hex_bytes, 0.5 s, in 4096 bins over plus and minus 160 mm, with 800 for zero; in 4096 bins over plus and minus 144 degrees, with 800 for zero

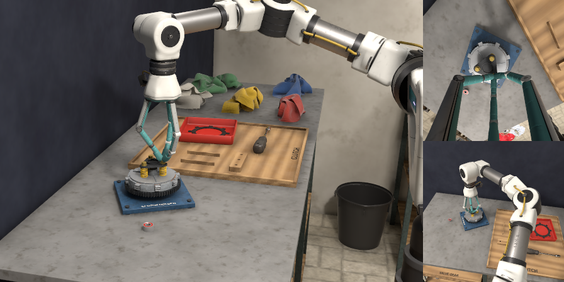R -103 501 1282, 0 100 0, 98 0 18, 0, tips 0 -5 197, 6 3 198, -5 4 198. Base. Camera 609, 1 34 94, 100 -2 0

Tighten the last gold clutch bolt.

7F88087FB8027FEB8BFFF8008297F17CD7E87E58347E27EF800800800
